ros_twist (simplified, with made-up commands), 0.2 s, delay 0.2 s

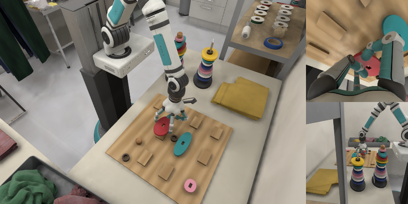R 489 -118 72, -1 -5 -100, -18 -98 5, 106, tips 0 28 100, 26 -8 108, 47 63 146, -46 61 147, -26 -8 108. Base. Camera 719 -626 842, -37 54 -76, 83 56 0

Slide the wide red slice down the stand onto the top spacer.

twist: {linear: {x: -0.016, y: 0.159, z: 0.162}, angular: {x: -0.01, y: -0.01, z: 0.12}}
gripper: {position: 0.091}
thumb: {thumb_x: 0.000, thumb_y: 0.000, thumb_z: 0.000}
index: {index_x: 0.000, index_y: 0.000, index_z: 0.000}
middle: {middle_x: -0.010, middle_y: -0.012, middle_z: 0.002}
ring: {ring_x: 0.007, ring_y: 0.007, ring_z: -0.006}
little: {little_x: 0.000, little_y: 0.000, little_z: 0.000}
cmd_vel: {linear: {x: 0.000, y: 0.000}, angular: {z: 0.00}}
